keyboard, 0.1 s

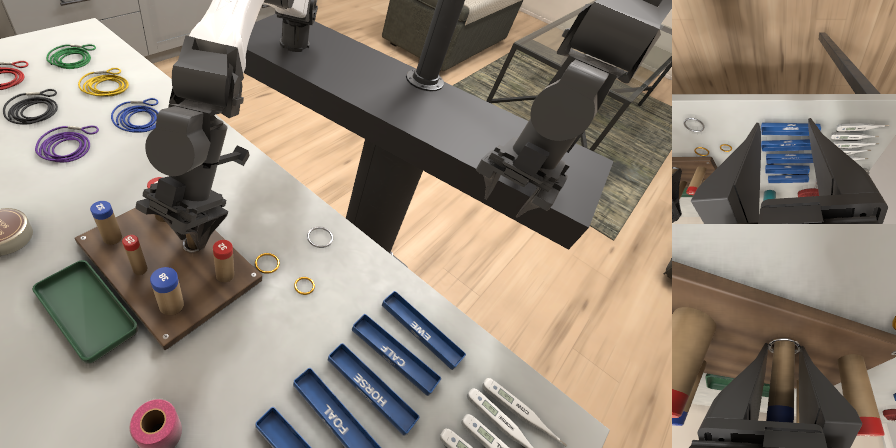R -144 544 420, -22 88 -41, 89 1 -46, 32. L 311 411 436, -15 97 -18, 79 1 -61, 48. Camera 574, 11 75 65, 99 -14 0

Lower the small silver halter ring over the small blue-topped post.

R> x10
